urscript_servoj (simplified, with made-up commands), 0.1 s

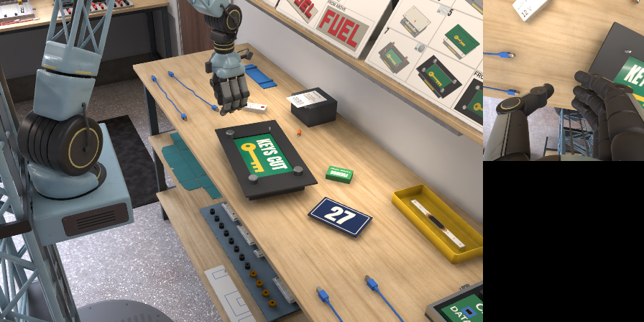R joints -41 26 -11 114 7 41 104, 556 308 112, 0 0 -100, 21 -98 0, 36, tips 0 -30 176, 30 28 178, 0 29 178, -30 28 178. Torso joints 488. Camera 98 -1019 869, 29 77 -57, 93 -37 -2
servoj([-0.7098, 0.4456, -0.1864, 1.9925, 0.1189, 0.7171, 1.8108])
rq_move(195)
set_thumb([0.000, -0.030, 0.176])
set_index([0.030, 0.028, 0.178])
set_middle([0.000, 0.029, 0.178])
set_ring([-0.030, 0.028, 0.178])
set_torso([0.488])

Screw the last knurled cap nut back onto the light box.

servoj([-0.6833, 0.5059, -0.0813, 1.8770, 0.0640, 0.7608, 1.5416])
set_thumb([0.000, -0.031, 0.176])
set_index([0.030, 0.027, 0.177])
set_middle([0.000, 0.028, 0.178])
